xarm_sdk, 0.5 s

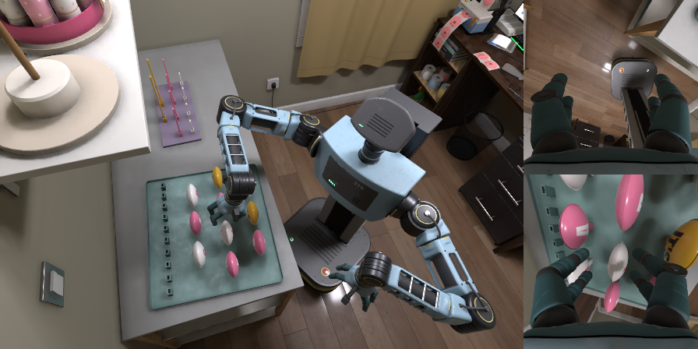R 478 -224 152, 23 -17 -96, -87 40 -27, 56, tips 19 -36 131, 19 36 131, -19 36 131, -19 -36 131. L 345 223 140, 0 0 -100, 0 -100 0, 112, tips 19 66 131, 19 -66 131, -19 -66 131, -19 66 131. Base. Camera 715 155 1157, -38 -35 -86, -72 70 3
right.set_servo_cartesian([478.4, -224.4, 151.6, -164.0, -3.1, -115.4])
right.set_gripper_position(428)
right.move_thumb(18.8, -36.2, 130.9)
right.move_index(18.6, 36.3, 131.2)
right.move_middle(-18.6, 36.2, 131.1)
right.move_ring(-18.6, -36.3, 131.1)
left.set_servo_cartesian([345.0, 223.1, 139.8, -180.0, 0.1, 0.0])
left.set_gripper_position(850)
left.move_thumb(18.6, 66.1, 131.0)
left.move_index(18.6, -66.1, 131.0)
left.move_middle(-18.6, -66.1, 131.0)
left.move_ring(-18.6, 66.1, 131.0)
base.move(0.0, 0.0, 0.0)

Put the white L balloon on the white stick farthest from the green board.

right.set_servo_cartesian([491.0, -195.8, 149.8, -165.1, -0.1, -122.0])
right.move_thumb(18.8, -36.4, 130.9)
right.move_index(18.6, 36.6, 131.2)
right.move_middle(-18.6, 36.5, 131.1)
right.move_ring(-18.6, -36.7, 131.1)
left.set_servo_cartesian([344.9, 223.3, 139.8, -180.1, 0.1, 0.0])
base.move(0.0, -0.1, 0.0)
